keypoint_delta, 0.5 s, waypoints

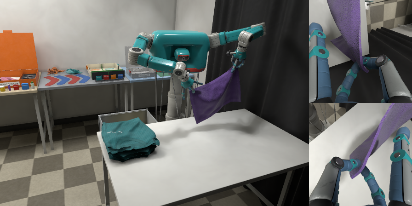R 269 510 1435, 50 79 35, 43 13 -89, 0, tips 0 -9 120, 81 0 120, 0 5 118, -75 0 122. L 572 355 1538, -1 94 34, -84 -19 51, 0, tips 0 6 120, 83 0 119, 0 -6 120, -85 0 117. Base. Camera 1615, 1 39 92, 100 -3 0

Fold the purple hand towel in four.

R504471526458534459452531466t500517488i505500498m500478483r500500500 L506541538509509475503507466t500483488i502500498m500526478r499500500 B500500500
